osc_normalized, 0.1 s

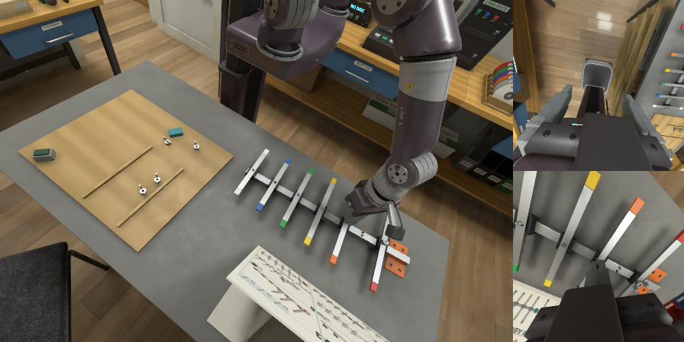R 461 -407 62, 1 0 -100, 70 71 0, 2. L 350 25 321, 0 0 -100, 0 -100 0, 94. Base. Camera 323 -799 593, -20 54 -81, 82 55 16

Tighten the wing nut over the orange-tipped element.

[-0.001, 0.000, 0.000, 0.007, -0.011, -0.320, 0.99, 0.000, 0.000, 0.000, 0.000, 0.000, 0.000, -1.00, 0.000, 0.000, 0.000]
